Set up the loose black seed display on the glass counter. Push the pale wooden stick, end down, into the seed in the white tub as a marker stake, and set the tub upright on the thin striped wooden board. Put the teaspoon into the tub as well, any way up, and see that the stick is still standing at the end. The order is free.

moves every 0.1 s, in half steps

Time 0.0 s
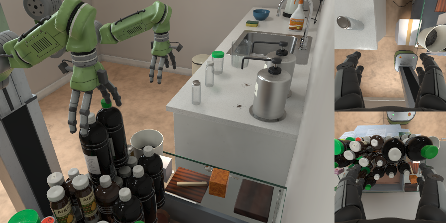C534 R447603404500600500544500590126t518426647i518574647m482574647r482426647e380568434 L488635528500600500456500410126t518574647i518426647m482426647r482574647e414592540

R496498500 L496498500t500499500i500501500m500501500r500499500
R498494500 L501500492498500498500t500494500i500506500m500506500r500494500
R500486500498500498500 L510500481497500494500t500488500i500512500m500512500r500488500
R504474496497500494500 L524502460495500487500t500489500i500511500m500511500r500489500
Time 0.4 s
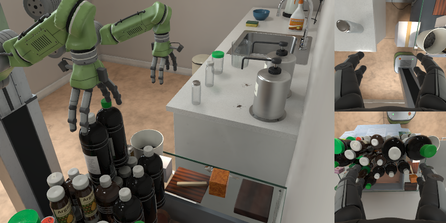C534 R447601404501600499544500590126t518426647i518574647m482574647r482426647e381567434 L489635526502600499456500410118t518567647i518433647m482433647r482567647e414593540

R509458495497500492500 L537504435492500481500t500491500i500511500m500511500r500489500
R511448493497500492500 L546506420490498479500t500494500i500511500m500511500r500489500
R511444491495500491500 L551506413488498477500t500495500i500511500m500511500r500489500
R513442491495500489500 L553506411488500475500t500495500i500511500m500511500r500489500
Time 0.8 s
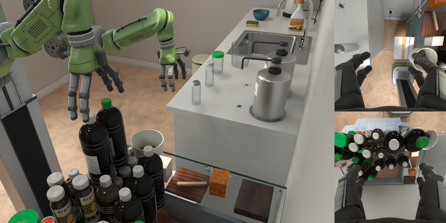C534 R451589402508600496544500590126t518426647i518574647m482574647r482426647e382562433 L501637508518598491457500410091t518556647i518448647m482448647r482551647e418597534

R513440493495500489500 L553506411489500473500t500493500i500511500m500511500r500489500
R511440495495500489500 L551506411487500473500t500492500i500511500m500511500r500489500
R511440495495500489500 L551506411487500473500t500492500i500511500m500511500r500489500
R511440493495500489500 L553506413487498473500t500492500i500512500m500512500r500488500
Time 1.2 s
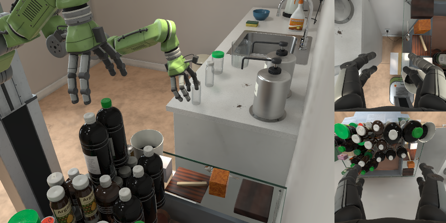C534 R454576400515599492544500590126t518426647i518574647m482574647r482426647e384555433 L514639488536592483457500410069t518546647i518462647m482462647r482538647e421600527

R511442493495500489500 L553508411487498473500t500491500i500512500m500512500r500488500
R513442493495500489500 L553508411487500473500t500491500i500512500m500512500r500488500
R513442493495500489500 L553508411487500473500t500489500i500513500m500513500r500487500
R511442493495500489500 L553508411487500473500t500488500i500513500m500513500r500487500
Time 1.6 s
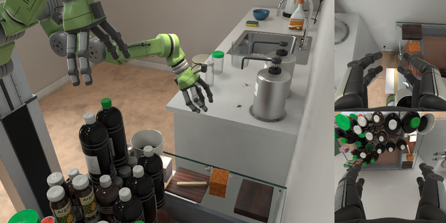C534 R458565398522597489544500590126t518426647i518574647m482574647r482426647e386549432 L525640470550583477458500409046t518536647i518474647m482474647r482525647e425601519

R511442493495500489500 L551508411487500473500t500487500i500506500m500506500r500494500
R511442495495500489500 L551506415487498473500t500487500i500506500m500506500r500495500
R511446495495500491500 L548506418488498475500t500493499i500503499m500503499r500497499
R508456497497500494500 L539504434490500479500t500491496i500516494m500516494r500484494
